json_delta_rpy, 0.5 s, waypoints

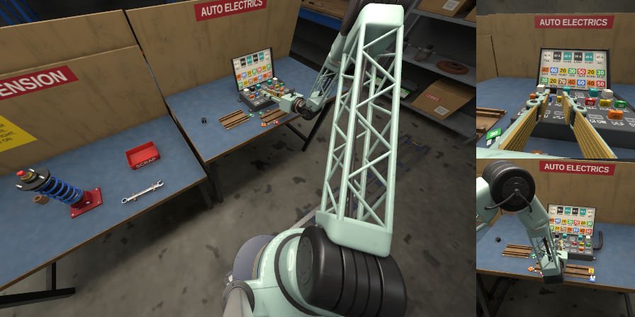R 1009 -83 953, 82 54 -18, 53 -84 -10, 33. Base. Camera 51 203 1585, 57 -5 -82, -9 -100 0

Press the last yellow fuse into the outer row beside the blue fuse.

{"arm": {"position": {"x": -15.4, "y": -171.0, "z": -19.3}, "rotation": {"roll": -15.3, "pitch": 31.8, "yaw": 3.4}, "grip": 0.22}, "base": {"forward": 0.0, "left": -0.1, "turn_left": 0.0}}
